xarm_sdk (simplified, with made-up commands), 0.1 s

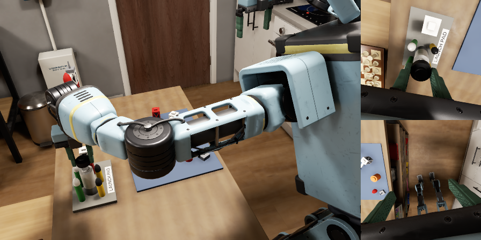R 432 2 344, 0 0 -100, 0 -100 0, 110. L 367 682 142, -1 2 -100, -27 -96 -1, 39. Base. Camera -395 772 768, 71 -39 -58, -52 -85 -6
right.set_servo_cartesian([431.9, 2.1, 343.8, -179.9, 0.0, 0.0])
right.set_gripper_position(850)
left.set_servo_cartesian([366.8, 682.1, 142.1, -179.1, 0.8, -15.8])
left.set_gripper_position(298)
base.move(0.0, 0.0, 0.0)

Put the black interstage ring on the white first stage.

right.set_servo_cartesian([431.7, 2.3, 343.5, -179.9, -0.1, 0.1])
left.set_servo_cartesian([367.1, 681.2, 137.1, -179.1, 0.8, -15.7])
left.set_gripper_position(4)
base.move(0.0, 0.1, 0.0)
